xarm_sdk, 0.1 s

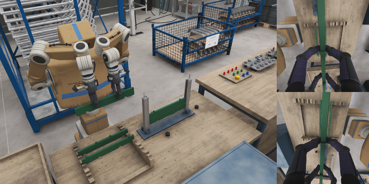R 398 -67 1128, 8 1 -100, -100 0 -8, 6, tips 0 -10 145, 0 13 146. L 398 63 1127, 8 0 -100, 100 0 8, 6, tips 0 10 145, 0 -12 146. Base. Camera 1244 -286 1779, -71 41 -57, 52 85 -5
right.set_servo_cartesian([397.5, -67.4, 1127.9, -175.7, 0.3, -90.1])
right.set_gripper_position(41)
right.move_thumb(0.0, -9.9, 145.0)
right.move_index(0.0, 12.8, 146.0)
left.set_servo_cartesian([398.3, 63.3, 1127.5, 175.7, 0.2, 89.9])
left.set_gripper_position(42)
left.move_thumb(0.0, 10.4, 144.8)
left.move_index(0.0, -12.4, 145.9)
base.move(0.0, 0.0, 0.0)

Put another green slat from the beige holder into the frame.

right.set_servo_cartesian([397.6, -68.3, 1128.7, -175.7, 0.0, -90.1])
right.set_gripper_position(0)
right.move_thumb(0.0, 4.9, 137.8)
right.move_index(0.0, -12.1, 133.1)
left.set_servo_cartesian([397.9, 62.5, 1127.8, 175.6, 0.0, 89.9])
left.set_gripper_position(0)
left.move_thumb(0.0, -3.6, 137.9)
left.move_index(0.0, 11.1, 133.6)
base.move(-0.9, 42.8, 0.0)
